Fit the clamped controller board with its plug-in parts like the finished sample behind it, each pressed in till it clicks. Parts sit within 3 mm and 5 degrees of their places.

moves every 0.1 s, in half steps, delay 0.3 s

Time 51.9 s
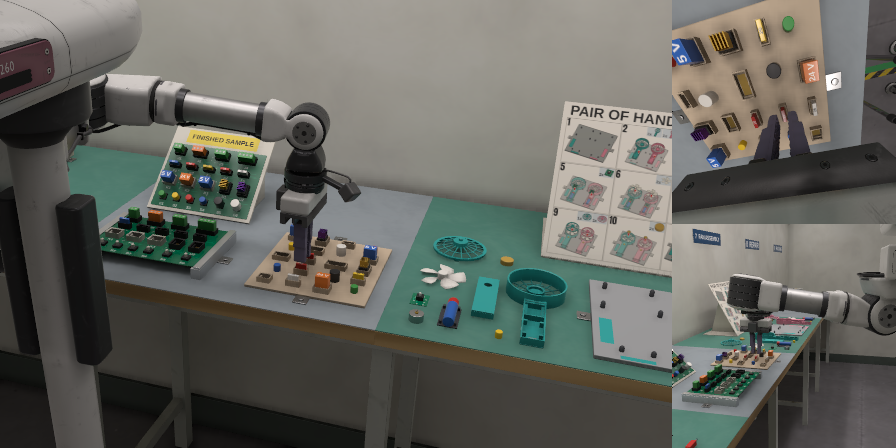C524 R492646538500600500472500404013e404580540

hold
R500502500
R500502502500500500487
hold
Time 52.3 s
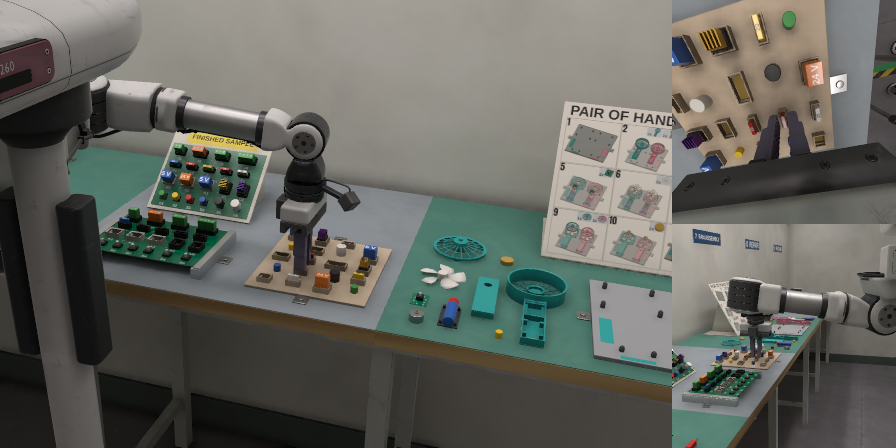C524 R492650538500600500472500404013e404582540

hold
hold
hold
hold
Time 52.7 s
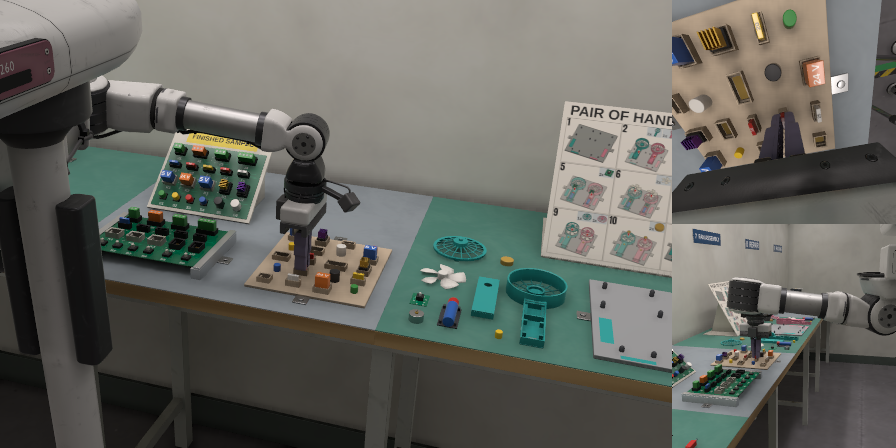C524 R492650538500600500472500404005e404582540

R500486500
R496472499
R482466506
R464464514
R439468523
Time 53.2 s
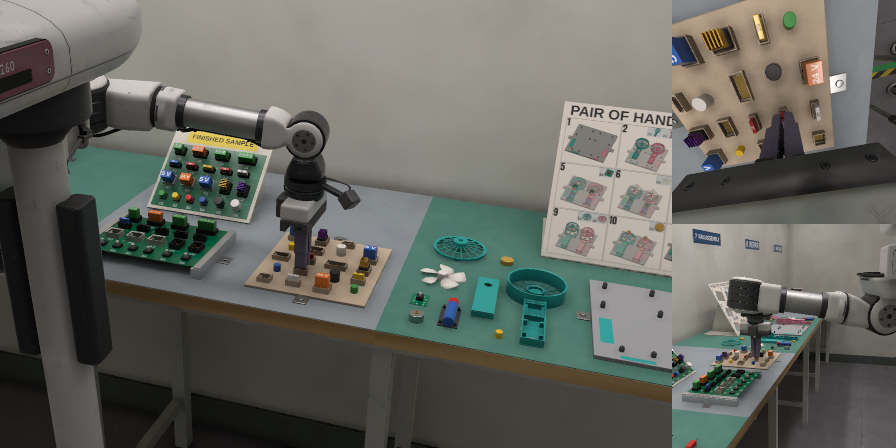C524 R492649538500600500472500404004e404581540

R419476531
R407486536498500500500
R401492539
R396496540
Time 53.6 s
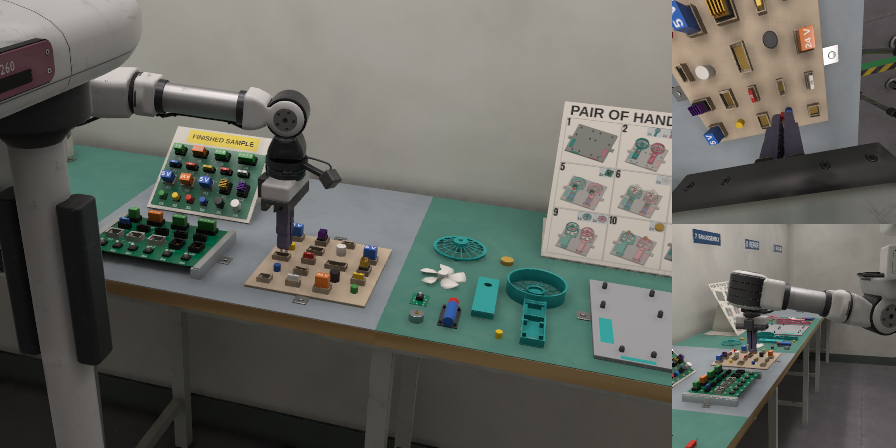C524 R482641542500600501472501404004e396577539

R396498540
R396500540
R396500540e419510459
R396502540e427514459
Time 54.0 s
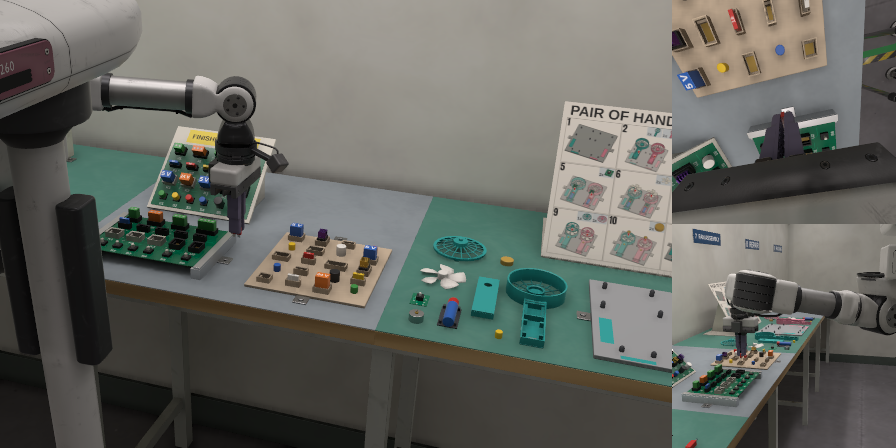C524 R460639550501600500472500404004e375577533

R397504538
R406506536
R417508532
R434508526
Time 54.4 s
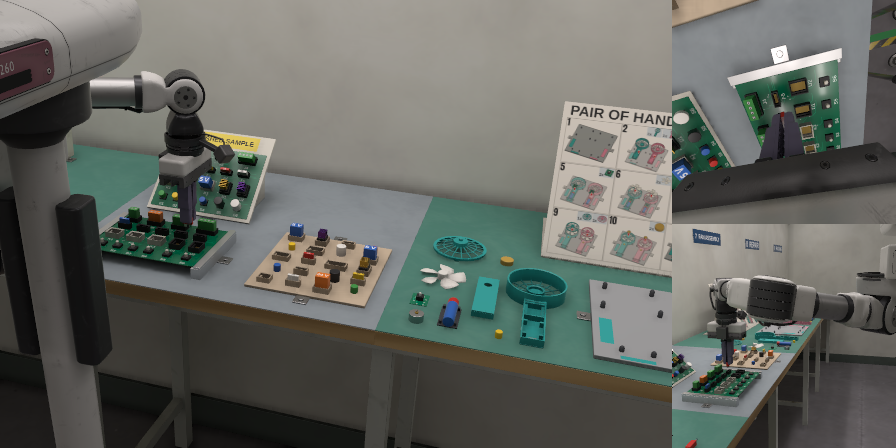C524 R438639558501600500472500404004e358579524

R453510518
R473512510
R487514505
hold
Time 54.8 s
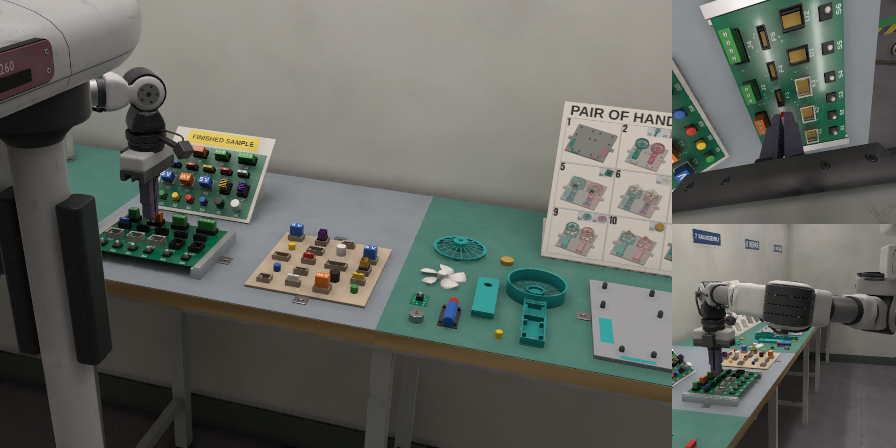C524 R421641564500600500472500404004e347581516

hold
R500500500
hold
hold
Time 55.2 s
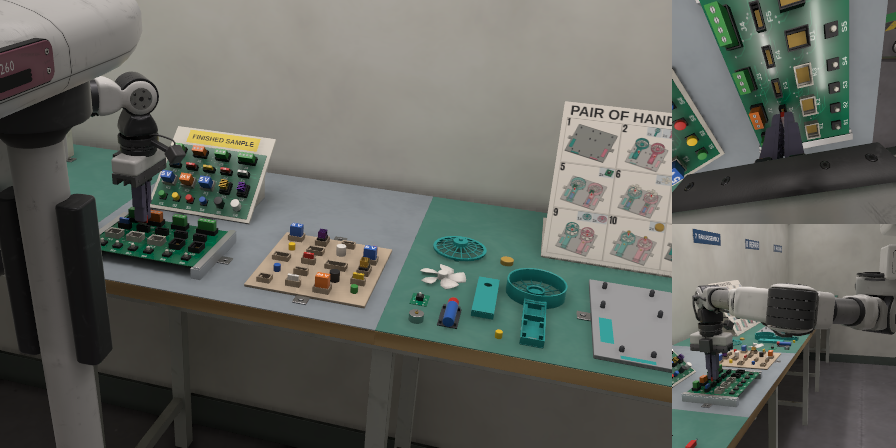C524 R418643565500600500472500404004e345582514

R500504500
R500510500
R500516498
R500518498
R500522498
R499528498
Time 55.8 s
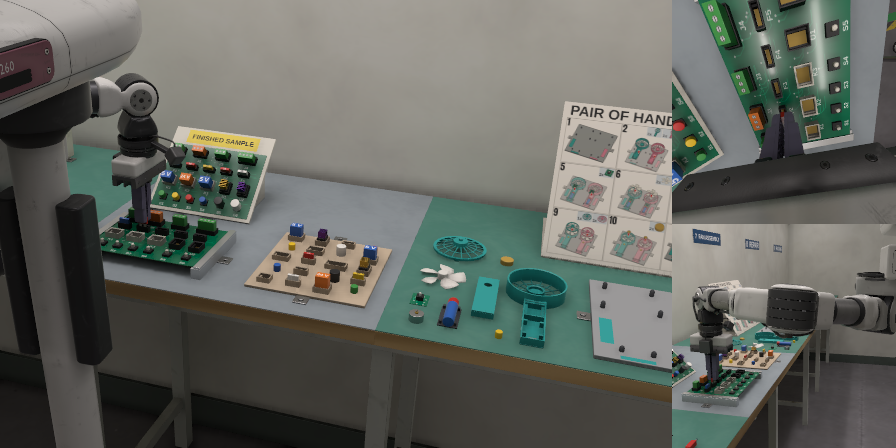C524 R418644565500600500472500404004e345582514

R499528498
hold
hold
R499536498
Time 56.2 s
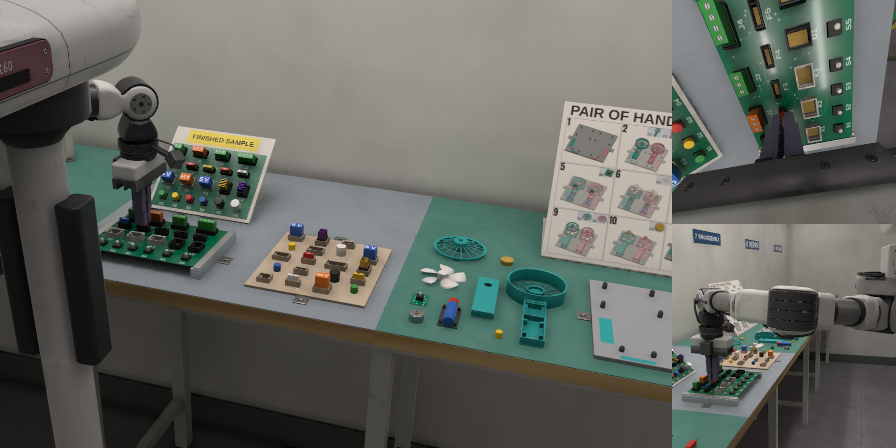C524 R418645565500600502473502404004e345583514

R499542498
R499546498
R497542497
R499522498
R499508498
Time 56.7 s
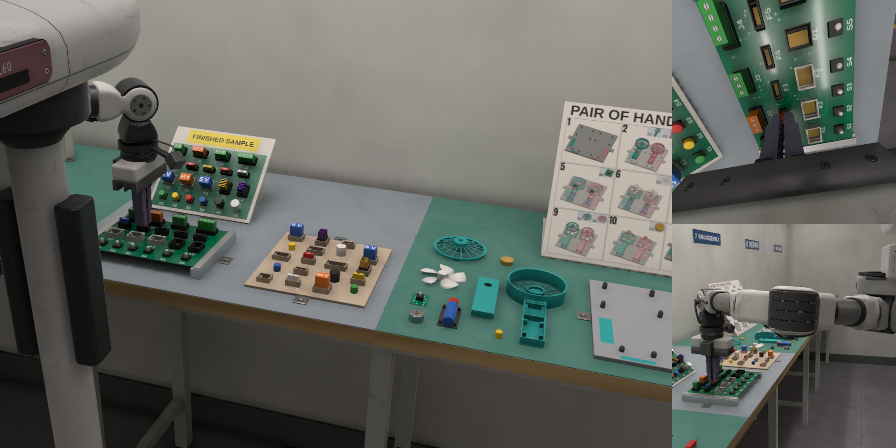C524 R418646565500600502473502404004e345583515

R498502500
R500498500
hold
hold
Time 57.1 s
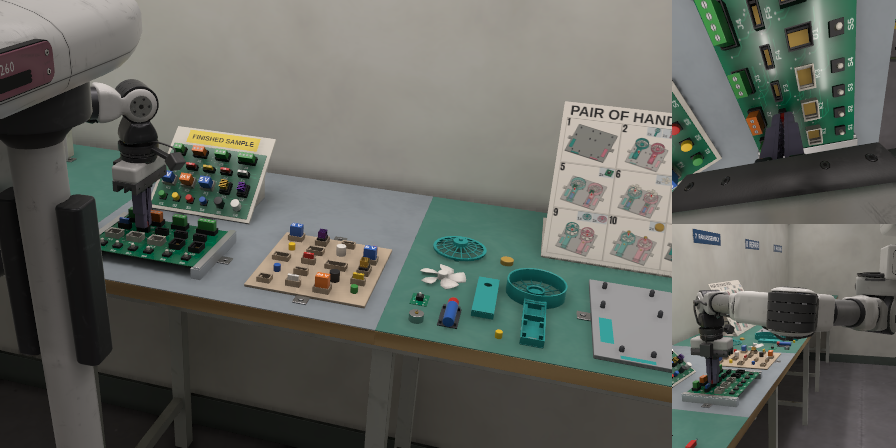C524 R418646565500600501472501404004e345583514

hold
hold
hold
R500496500500500500510
R500496500500500500509
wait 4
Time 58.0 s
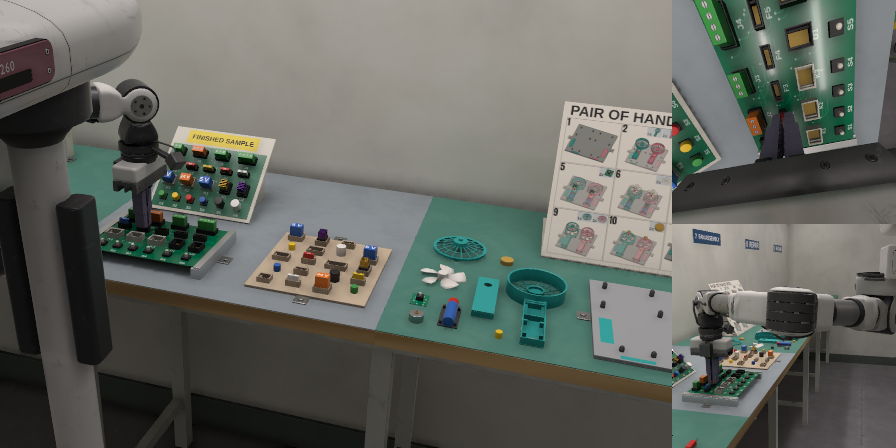C524 R418646565500600500473500404004e345583515

R500496500
R500484500
R513476495
R536480486
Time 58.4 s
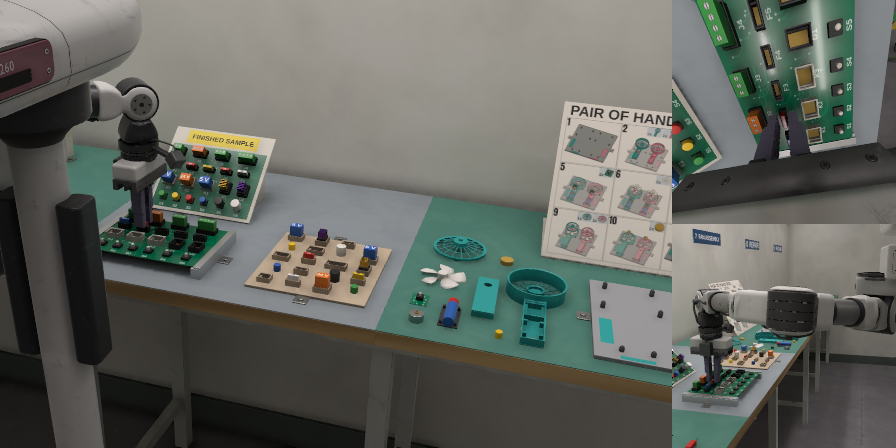C524 R418646565500600500473500404013e345583515

R560486479
R578490473
R592492468
R598496465
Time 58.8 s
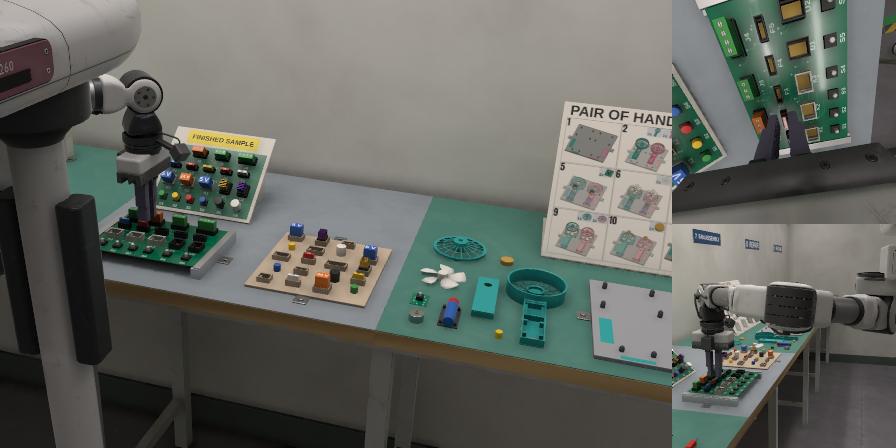C524 R422642564500600500473500404013e347581516

R603498464
R605500463
R605500463
R605500463
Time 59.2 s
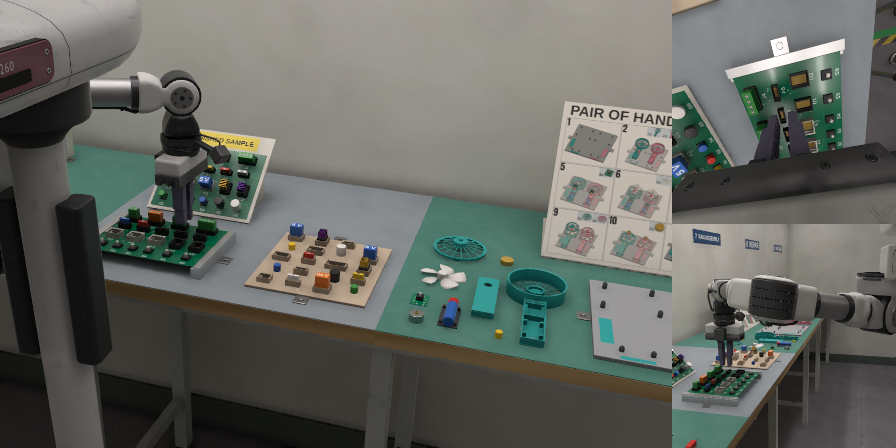C524 R441640558500600500473500404013e358578525

R605500463
R603500462e594504528
R603500462e597504523
R605500463e601504517
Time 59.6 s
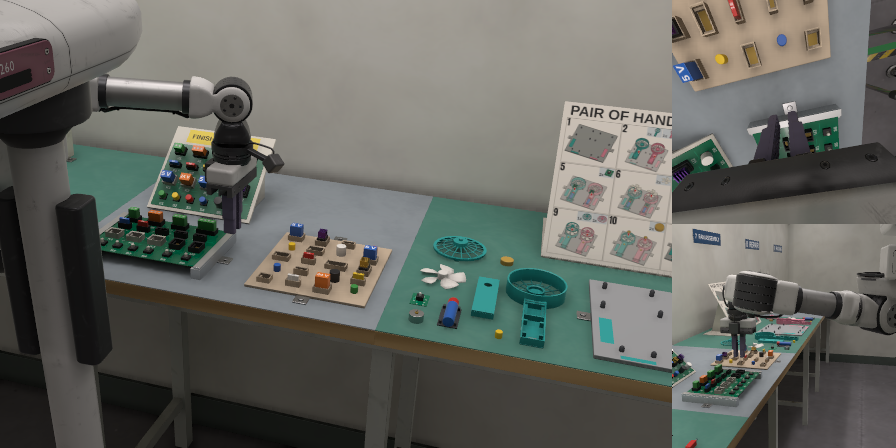C524 R464640550500600500473500404013e377577534

R605500463
R603504462
R596508465
R587510469
